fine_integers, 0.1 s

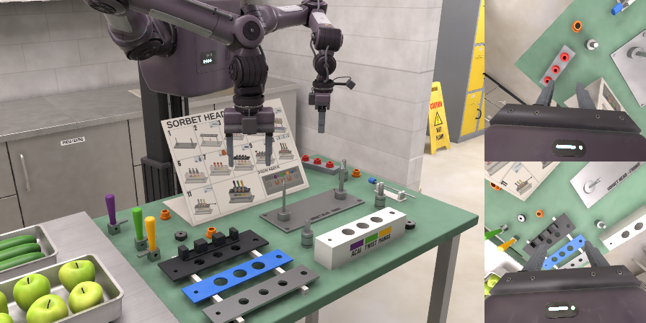R 432 -215 228, -1 0 -100, 76 65 0, 74. L 314 306 161, -1 0 -100, 50 -86 0, 42. Base. Camera 1066 -984 604, -61 71 -36, 77 64 -2
43191,-21545,22764,-13034,-28505,4,7400,31390,30604,16115,30324,8162,-88,4211,0,0,0

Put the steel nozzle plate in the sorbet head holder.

46108,-24399,19457,-15756,-27206,-39,7400,28347,31635,12462,30333,8167,-61,4211,3,-2,-2
